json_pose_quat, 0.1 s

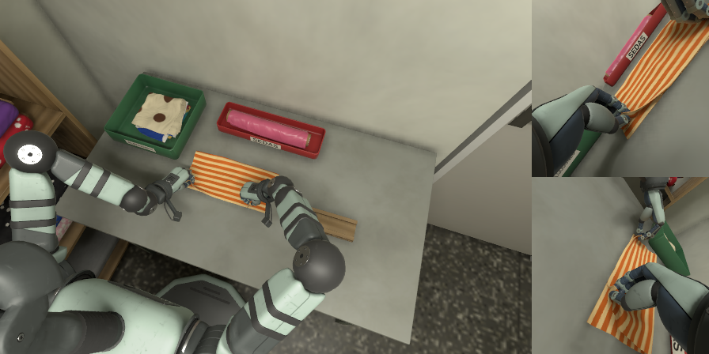R 476 -122 19, -1 -5 -100, 13 99 -5, 0, tips 15 37 102, 18 49 105, 4 47 105, -11 44 102. L 471 94 24, 28 -4 -96, -95 14 -29, 0, tips 12 -38 103, 19 -45 105, 4 -45 105, -11 -41 102. Base. Camera 177 -282 957, 39 15 -91, 34 -94 -1
{"right": {"position": [0.476, -0.122, 0.019], "rotation": [0.002, -0.063, -0.998, 0.027], "gripper": 0.000, "thumb": [0.015, 0.037, 0.102], "index": [0.018, 0.049, 0.105], "middle": [0.004, 0.047, 0.105], "ring": [-0.011, 0.044, 0.102]}, "left": {"position": [0.471, 0.094, 0.024], "rotation": [0.094, -0.646, 0.750, -0.110], "gripper": 0.000, "thumb": [0.012, -0.038, 0.103], "index": [0.019, -0.045, 0.105], "middle": [0.004, -0.045, 0.105], "ring": [-0.011, -0.041, 0.102]}, "base": [0.000, 0.000, 0.000]}

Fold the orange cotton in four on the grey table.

{"right": {"position": [0.476, -0.120, 0.015], "rotation": [0.001, -0.059, -0.998, 0.021], "thumb": [0.014, 0.048, 0.098], "index": [0.017, 0.041, 0.102], "middle": [0.004, 0.045, 0.104]}, "left": {"thumb": [0.014, -0.049, 0.097], "index": [0.017, -0.037, 0.102], "middle": [0.004, -0.043, 0.103]}}
